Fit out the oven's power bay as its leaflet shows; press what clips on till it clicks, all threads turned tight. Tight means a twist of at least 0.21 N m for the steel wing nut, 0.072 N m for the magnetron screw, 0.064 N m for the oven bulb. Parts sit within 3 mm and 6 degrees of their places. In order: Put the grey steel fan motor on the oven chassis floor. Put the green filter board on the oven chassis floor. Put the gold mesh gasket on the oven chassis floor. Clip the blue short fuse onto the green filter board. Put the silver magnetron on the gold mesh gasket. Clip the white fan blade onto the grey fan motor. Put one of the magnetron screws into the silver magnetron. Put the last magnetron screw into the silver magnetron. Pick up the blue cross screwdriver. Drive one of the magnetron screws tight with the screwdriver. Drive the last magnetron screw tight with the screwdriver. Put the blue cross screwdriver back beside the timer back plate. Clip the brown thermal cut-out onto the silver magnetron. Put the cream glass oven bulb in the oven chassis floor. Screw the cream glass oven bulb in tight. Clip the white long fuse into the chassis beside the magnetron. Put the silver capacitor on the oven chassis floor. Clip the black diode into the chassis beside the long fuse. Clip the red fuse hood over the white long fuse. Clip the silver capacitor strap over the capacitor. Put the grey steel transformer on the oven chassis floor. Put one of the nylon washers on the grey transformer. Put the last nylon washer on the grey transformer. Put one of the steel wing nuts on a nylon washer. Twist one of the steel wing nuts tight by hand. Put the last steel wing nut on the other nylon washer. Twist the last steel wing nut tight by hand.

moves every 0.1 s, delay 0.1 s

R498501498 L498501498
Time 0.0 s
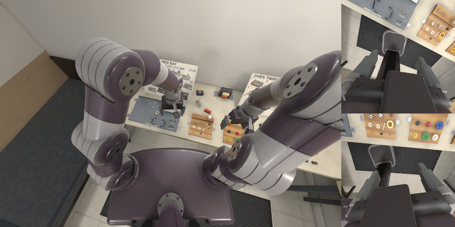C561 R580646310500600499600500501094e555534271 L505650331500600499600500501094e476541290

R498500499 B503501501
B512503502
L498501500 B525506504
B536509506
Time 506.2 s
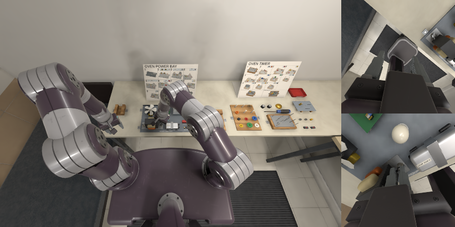C561 R486719350486599500592513462011e510600326 L423681322500600500588500547064e436559299

R501501498508446500500
R501500499508446500500
R502501499508446499500
R501501499508446499500
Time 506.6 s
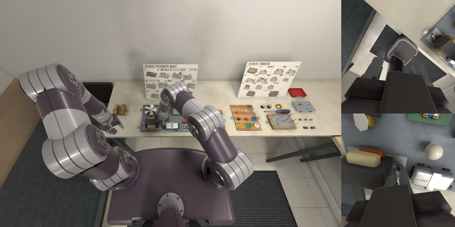C561 R486719350486599500585512552010e511601325 L423681322500600500588500547064e436559299

R500500499508446500500
R501501499508446500500
R502501499508447500500
R501501499507454500500
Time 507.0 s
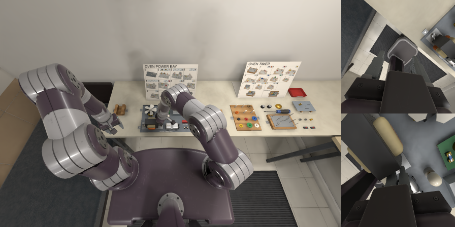C561 R486719350486599500529504595011e512602323 L423681322500600500588500547064e436559299

R501501499505463500500
R501503499503479500500
R501505499501493500500
R501506499
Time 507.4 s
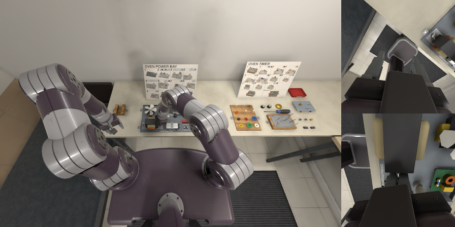C561 R486719350486599500476497597011e512603322 L423681322500600500588500547064e436559299

R501505499500503500500
R501504499498515500500
R501502499496530500500
R501501499494543500500
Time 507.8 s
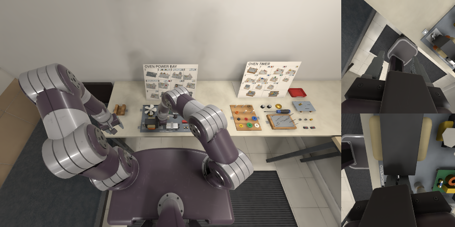C561 R486721350486599500484498599011e512604323 L423681322500600500588500547064e436559299

R500500499493550501500
R501501500493553501500
R501501500492554500500
R501501499492554500500
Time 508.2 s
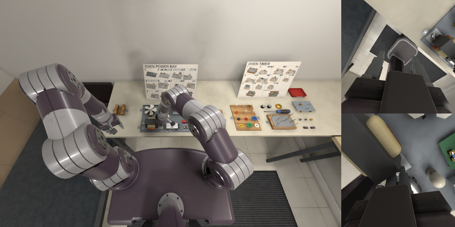C561 R486721350486599500552507585011e511604324 L423681322500600500588500547064e436559299

R501501499492554500500
R501501499492554500500
R501501499492555501500
R501501499492555501500
